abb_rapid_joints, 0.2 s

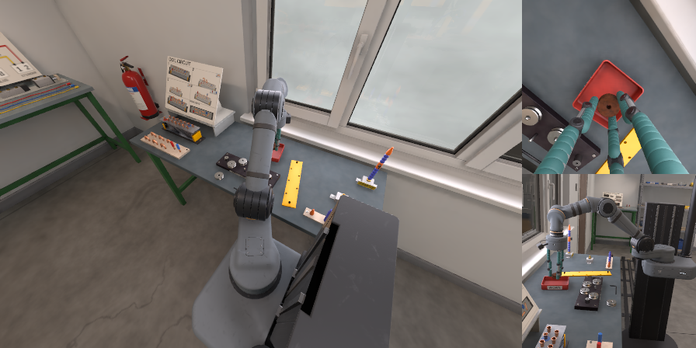R joints 58 12 43 67 -24 82 85, 300 -564 61, 0 -2 -100, 2 -100 2, 43. Torso joints 628. Base. Head -59 49. Camera -20 101 669, 34 -56 -75, -86 -51 0
MoveAbsJ [57.8,12.2,42.9,66.7,-23.8,82.1,85.5], vmax, fine, tool0;
g_MoveTo 43.4;
Set_torso [628.2];
Set_base [0.0,0.0,0.0];
Set_head [-59.1,49.0];

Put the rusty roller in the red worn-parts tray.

MoveAbsJ [57.7,12.3,42.6,67.0,-23.7,82.0,85.6], vmax, fine, tool0;
g_MoveTo 34.1;
